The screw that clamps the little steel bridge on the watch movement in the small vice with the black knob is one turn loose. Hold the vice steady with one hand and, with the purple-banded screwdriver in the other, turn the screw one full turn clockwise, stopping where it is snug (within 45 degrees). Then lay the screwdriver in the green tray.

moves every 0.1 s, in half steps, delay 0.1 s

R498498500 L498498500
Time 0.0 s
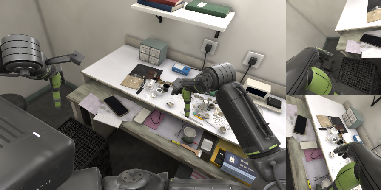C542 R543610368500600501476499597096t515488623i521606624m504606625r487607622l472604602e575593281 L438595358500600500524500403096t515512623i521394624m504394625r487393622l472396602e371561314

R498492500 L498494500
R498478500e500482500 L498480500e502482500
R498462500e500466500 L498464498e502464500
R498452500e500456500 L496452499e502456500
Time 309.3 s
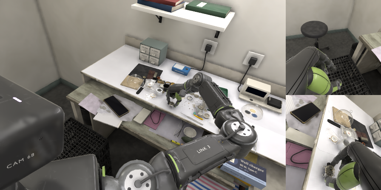C542 R549656413500600500432500573014t515524624i515563626m507544569r490541562l478539556e574602323 L408665370539578550584493446013t515473624i516433625m506457574r490460566l479461560e337629314

R497506496e498496500
R499506496e498494500
hold
hold
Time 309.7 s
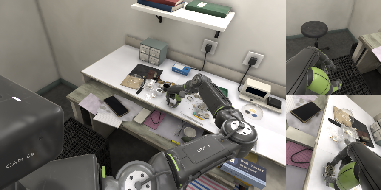C542 R549657413500600500432500573014t515524624i515563626m507544569r490541562l478539556e574601323 L408665370539578550584493446013t515473624i516433625m506457574r490460566l479461560e337629314

hold
R500498498
R500496498t500503500i500496499
Rt500501500i500499500
Rt500499500i500501500
Rt500497500i500503500
Rt500495500i500505500
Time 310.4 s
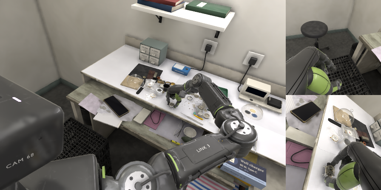C542 R549657413500600500432500573016t515523624i515564626m507544569r490541562l478539556e574601323 L408665370539578550584493446013t515473624i516433625m506457574r490460566l479461560e337629314

Rt500490500i500514499m500500502r500500502l500500502
R497496496t500494500i500510499
Rt500501500i500505499m499500502r500500502
R498494498m499500503r500500502l500500502
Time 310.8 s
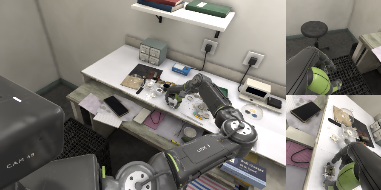C542 R549657413500600500432500573030t515515624i515576625m507544571r490541563l478539557e574601323 L408665370539578550584493446013t515473624i516433625m506457574r490460566l479461560e337629314

R498486498m500500503
R500476498r500500502l501500501
R499466496m500500501r500499501l501500501
R497460496
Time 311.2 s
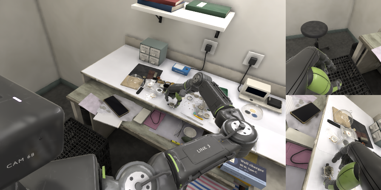C542 R549655413500600500432500573026t515518625i515576625m506544574r490541565l478539559e574601323 L408665370539578550584493446013t515473624i516433625m506457574r490460566l479461560e337629314

R494452491
R491444484
R484440471
R478434460
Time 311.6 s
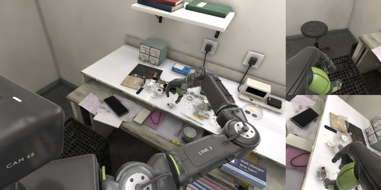C542 R548644411500600500432500573026t515518625i515576625m506544574r490540566l479539560e575601321 L408665370539578550584493446013t515473624i516433625m506457574r490460566l479461560e337629314

R471432449
R465432440
R463434436
R464438440
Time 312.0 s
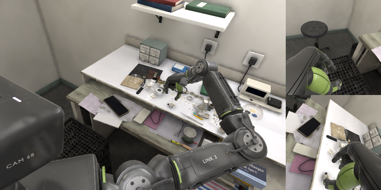C542 R542631402500600501432499574026t515518625i515576625m506544574r490540566l479539560e577603316 L408665370539578550584493445013t515473624i516433625m506457574r490460566l479461560e337629314

R476462462498500498500
hold
R498496498
hold
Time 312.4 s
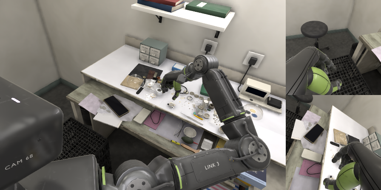C542 R537623394500600500432500574026t515518625i515576625m506544574r490540566l479539560e577604313 L408664370539578550584493446013t515473624i516433625m506457574r490460566l479461560e337629314

hold
hold
hold
hold
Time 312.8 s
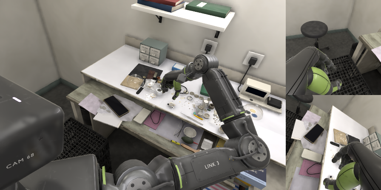C542 R537623394500600500432500574026t515518625i515576625m506544574r490540566l479539560e577604313 L408665370539578550584493446013t515473624i516433625m506457574r490460566l479461560e337629314

hold
hold
hold
hold
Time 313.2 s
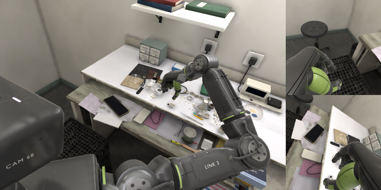C542 R537623394500600500432500574026t515518625i515576625m506544574r490540566l479539560e577604313 L408665370539578550584493446013t515473624i516433625m506457574r490460566l479461560e337629314

hold
hold
hold
hold
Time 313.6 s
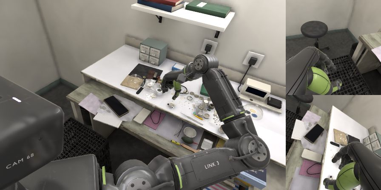C542 R537623394500600500432500574026t515518625i515576625m506544574r490540566l479539560e577604313 L408665370539578550584493446013t515473624i516433625m506457574r490460566l479461560e337629314

done
